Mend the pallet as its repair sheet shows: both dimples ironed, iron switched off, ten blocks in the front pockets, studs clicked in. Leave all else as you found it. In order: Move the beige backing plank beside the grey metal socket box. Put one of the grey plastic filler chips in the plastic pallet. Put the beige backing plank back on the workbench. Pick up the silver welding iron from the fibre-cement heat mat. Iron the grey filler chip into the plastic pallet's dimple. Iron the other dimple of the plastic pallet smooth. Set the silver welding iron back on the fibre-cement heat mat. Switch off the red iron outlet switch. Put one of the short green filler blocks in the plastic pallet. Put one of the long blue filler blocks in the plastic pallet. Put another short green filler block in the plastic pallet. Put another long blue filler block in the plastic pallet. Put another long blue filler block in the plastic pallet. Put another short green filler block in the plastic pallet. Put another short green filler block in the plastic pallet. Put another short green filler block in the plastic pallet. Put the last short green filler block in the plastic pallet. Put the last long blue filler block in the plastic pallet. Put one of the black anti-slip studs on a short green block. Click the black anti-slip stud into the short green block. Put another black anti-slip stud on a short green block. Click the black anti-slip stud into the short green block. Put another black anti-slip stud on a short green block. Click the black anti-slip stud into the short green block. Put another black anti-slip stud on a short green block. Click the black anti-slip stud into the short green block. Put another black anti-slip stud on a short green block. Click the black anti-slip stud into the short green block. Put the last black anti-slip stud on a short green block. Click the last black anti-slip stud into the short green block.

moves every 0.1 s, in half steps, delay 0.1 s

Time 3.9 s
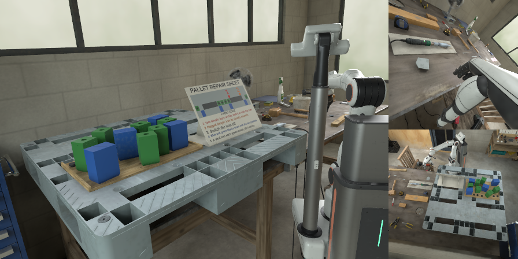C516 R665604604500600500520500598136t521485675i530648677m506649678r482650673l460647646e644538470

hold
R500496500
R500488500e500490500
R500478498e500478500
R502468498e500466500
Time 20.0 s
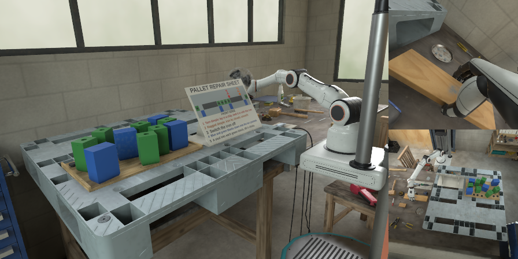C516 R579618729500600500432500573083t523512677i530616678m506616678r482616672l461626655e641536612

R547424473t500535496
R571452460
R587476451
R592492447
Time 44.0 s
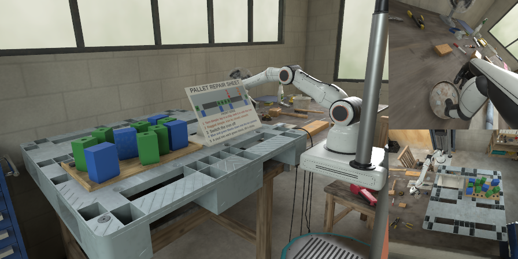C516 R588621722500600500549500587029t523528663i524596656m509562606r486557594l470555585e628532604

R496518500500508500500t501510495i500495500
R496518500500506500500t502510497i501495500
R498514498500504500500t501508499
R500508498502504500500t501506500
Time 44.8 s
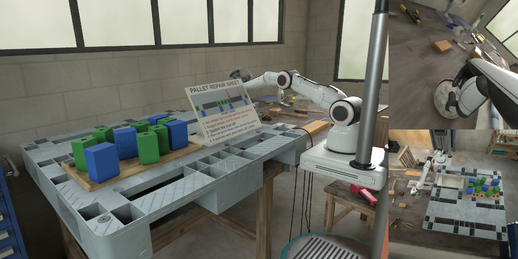C516 R586626723500600500554500584007t524544654i525583656m509562604r486557593l470556584e626538606

Rt501505499i501497498m500500499r500500499l500500499
Rt500502501i500501500m500501500r500500501l500499500
Rt500501500r500500501
Rr500500501
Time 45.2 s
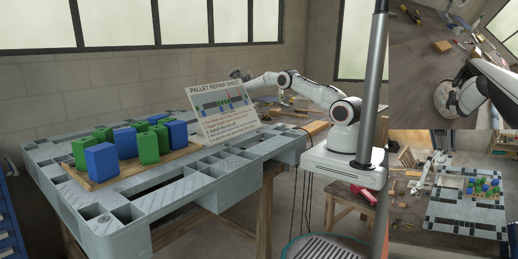C516 R586626723500600500554500584004t525548654i526584656m509562604r486557593l469555584e626538606

Rm500500501
hold
R500502500
R494516502
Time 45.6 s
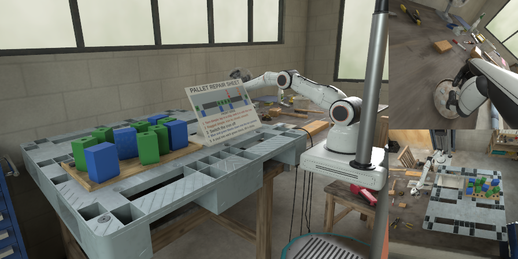C516 R586626723500600500554500584004t525548654i526585657m509562605r486557594l469555584e626538606

R488532506
R488540506
R492538506500500500500
R498526502
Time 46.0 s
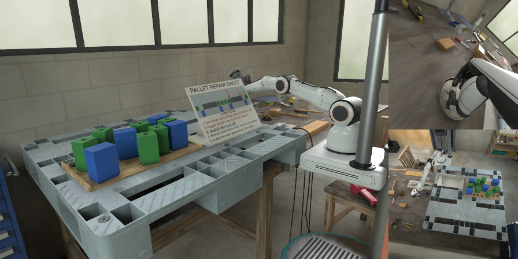C516 R584633724500600500554500584004t525548654i526585657m509562606r486557594l469555584e624545607

R500516500
hold
hold
hold
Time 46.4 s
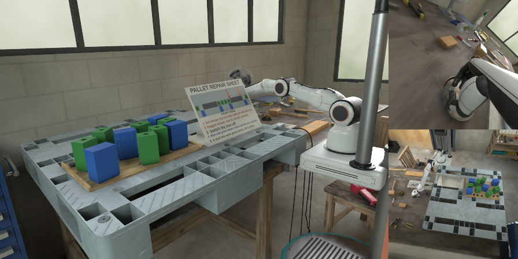C516 R584637725500600500554500584004t525548654i526585657m509562606r486557594l469555584e623549608

R502498498
R502500498
hold
R502500498
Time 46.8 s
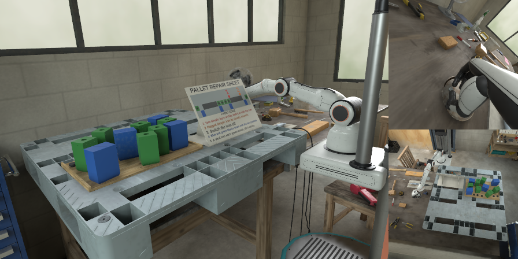C516 R584637725500600500554500584004t525548654i526585657m509562606r486557594l469555584e623549608

R500502498
hold
R502500498t500505500i500495500
R502500498
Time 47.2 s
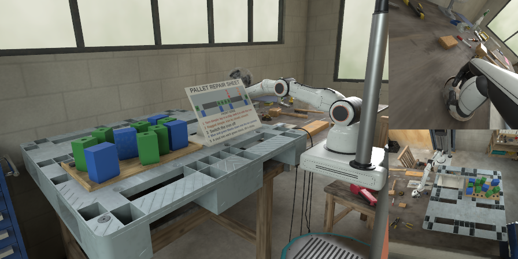C516 R584637725500600500554500584004t525548654i526585656m509562606r486557594l469555584e623549608

Ri500495500
Rt500503500i501495500
Rt500500499i500499499m500500499r500500499
Rt500502498i500497498m500500496r500500496l501501497
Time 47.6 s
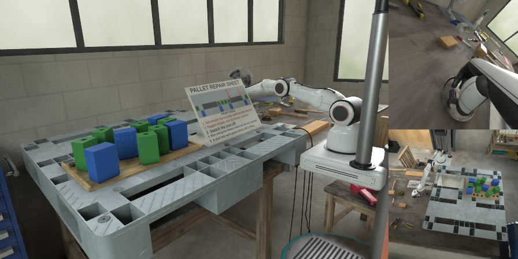C516 R584637725500600500554500584000t525552655i526581657m509562605r486557594l469555584e623549608

Rm500499495l501501496
Rt501504499i501497499m500500495r500500496
Rm500500495r500500496l501501496
Rm500500496r500500496
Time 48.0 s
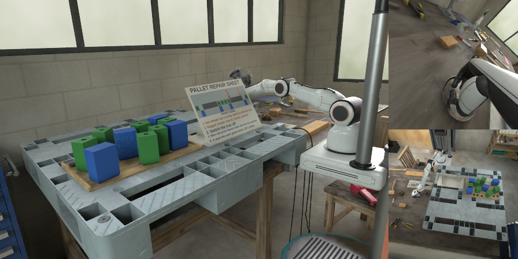C516 R584637725500600500554500584000t524552654i526580656m509562600r486557589l470556580e623549608

Rm500500496r500501496l501501497
R502496498m500500496r500501496l500501497
R502488498
R502478498m500501497r499501497l500501498
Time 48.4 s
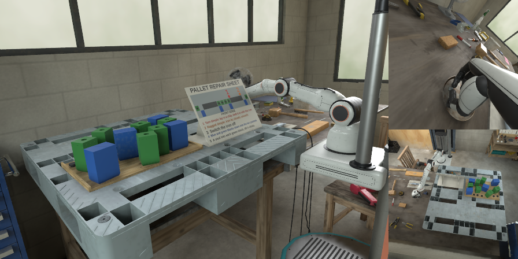C516 R584637724500600500554500584000t525552654i526581656m509562594r486558584l470558576e624548608

R500468498
R504448494r500502498
R510418488
R519402475
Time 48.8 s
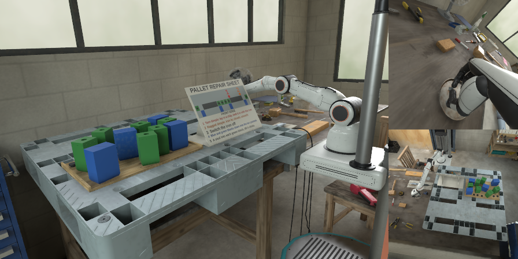C516 R584629724500600500554500584000t525552654i526581656m509563592r486559582l469558574e624545607

R529416457
R534434441
R542450425
R545464415
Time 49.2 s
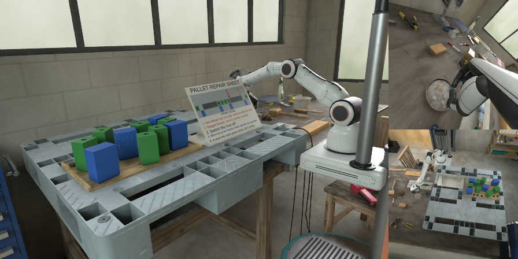C516 R591611712500600501554499584000t525552654i526581656m509563592r486560582l469558574e631518596

R547470411
R549468408
R551468406
R551470406
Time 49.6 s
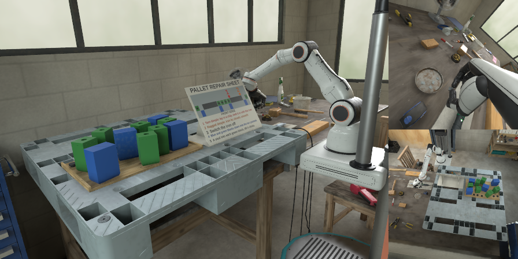C516 R600605695499600501554499584000t525552654i526581656m509563592r486560582l469558574e638503585

R547470407
R543470405496502498500
R537474401
R533476397496502498500
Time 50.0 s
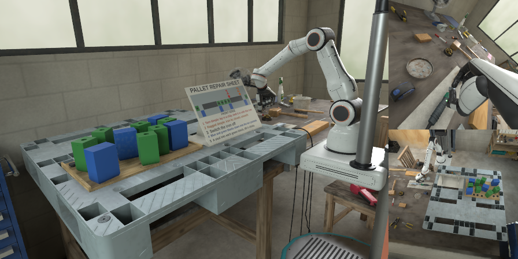C516 R611598672499600501555499584000t525552654i526581656m509563592r486560582l469558574e650488564

R529478395496504498500
R523480395
R517482393496504498500
R511484392496504498500
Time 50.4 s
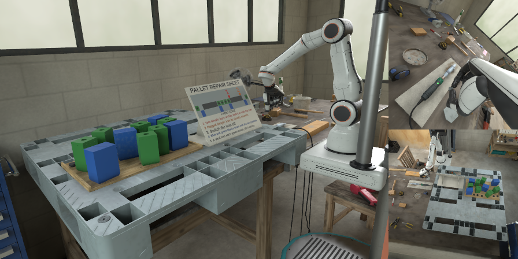C516 R616594652500600501556499583000t525552654i526581656m509563592r486560582l469558574e657483551

R505488392496504500500
R501492392496506500500
R497492392496506498500
R491492390496506498500
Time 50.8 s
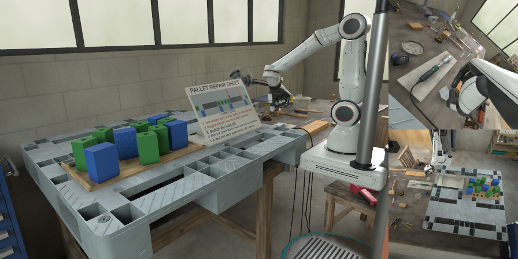C516 R617592629500600502560499580000t525552654i526581656m509563592r486560582l469558574e668481537

R483494392496506500500
R473496395494506500500
R461498397494504500500
R451498401494504500500
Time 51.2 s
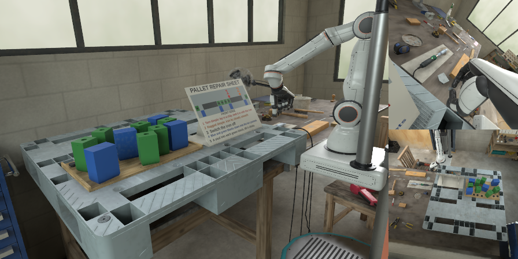C516 R613590606500600503563498578000t525552654i526581656m509563592r486560582l469558574e677481531

R443500406494506500500
R433500412
R423500418494504500500
R420502424494504500500
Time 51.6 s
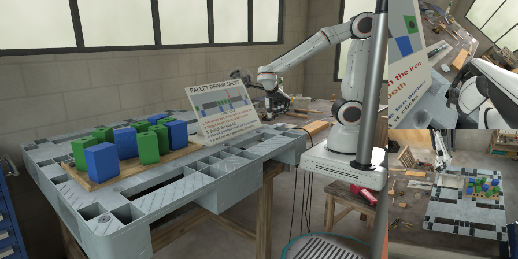C516 R600590586501600503565498576000t525552654i526581656m509563592r486560582l469558574e673481534

R414504429494504502500
R412502433494504502500
R412502433494504502500
R412502433496504502500
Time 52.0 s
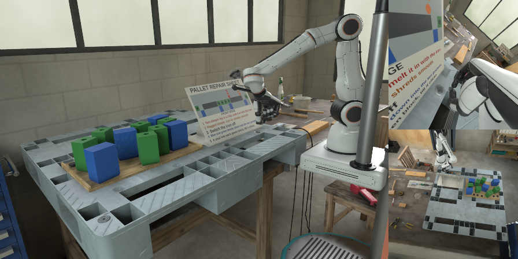C516 R582590571501600502568498573000t525552654i526581656m509563592r486560582l469558574e658482536

R412502433
R412504435496502502500
R412504433496504502500
R412504433496504502500
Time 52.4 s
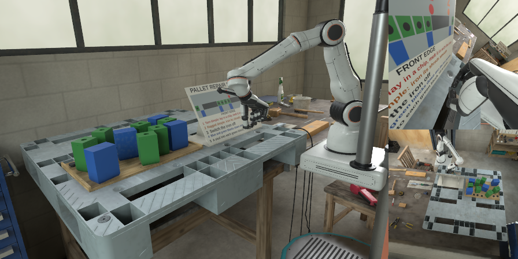C516 R561591555502600501571498571000t525552654i526581656m509563592r486560582l469558574e635487533

R414506435
R416510439498502504500
R420518444
R427524452
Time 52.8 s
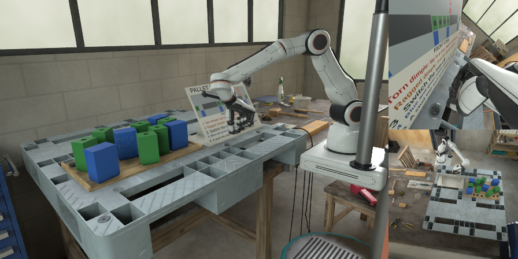C516 R545593543501600501572498569000t525552654i526581656m509563592r486560582l469558574e623494529

R443522466
R463514477
R480506487
R490502492
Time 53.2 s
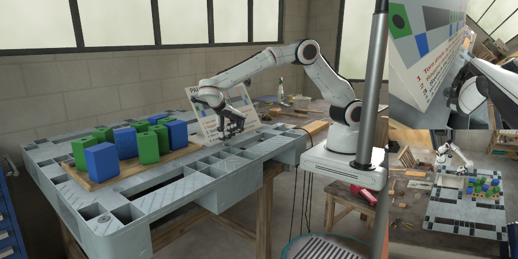C516 R535597537501600501572499569000t525552654i526581656m509563592r486560582l469558574e612503525

R496502496498500502500i500497499
Rt501502499i500498500m500500502r499500501l500499501
Rm500500503r500500503l501499502
Ri500498499m500500503r500499503
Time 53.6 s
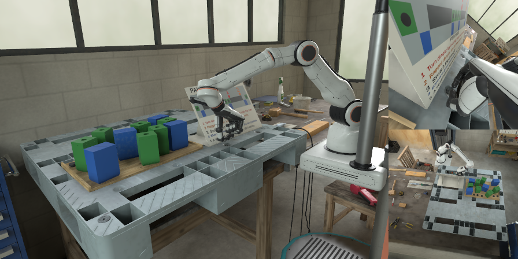C516 R533597536500600500572499569000t525552654i526581657m509563593r486560582l469558575e611504525

Rt501503499i500497499m500500502l501500502
hold
hold
hold
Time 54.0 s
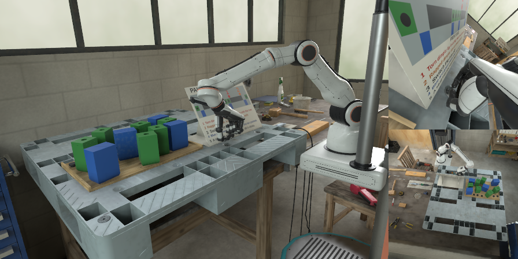C516 R533597536500600500572500569000t525552655i526581657m509563595r486559585l470558577e611503525

hold
R502498502
hold
hold
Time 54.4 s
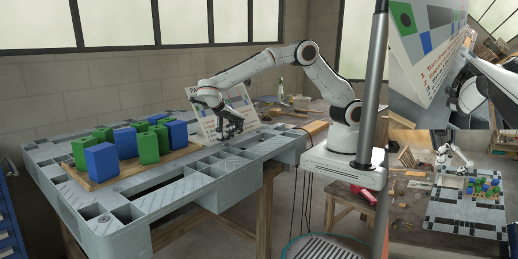C516 R533597536500600500572500569000t525552655i526581657m509563595r486559585l470558577e611503525

R504500502
R510508500t501505498i501495497m500500501r500500501
R518516499t501508497i502492496m500500499r500500499l500500499
R514520500t501509496i502491495m500500497r499501497l500501497
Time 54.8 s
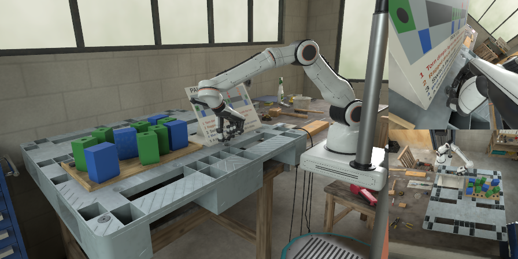C516 R534599536500600500572500569000t525552655i526580657m509563596r486559585l470558577e611503525

R506518500i502490495m500500496r499501496
R502512500t501510495m500501496l500501497
R502506500t500507496i501492496m500501498r500501498
R504502502t500502499i500497499m500500501r500500501l500500501
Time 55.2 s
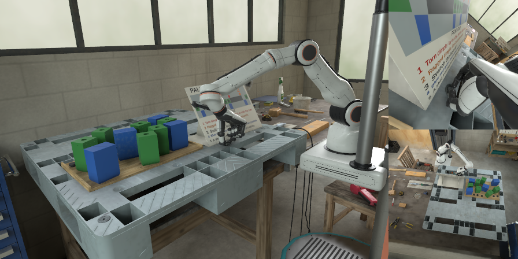C516 R535602536500600500572500569000t525552655i526580657m509563591r485560581l469559574e611503525

Rt500499500i500501500m500499503
Rt500499500i500502500
R502502500t500498500i500503500m500500501
Rt500497500i500504500
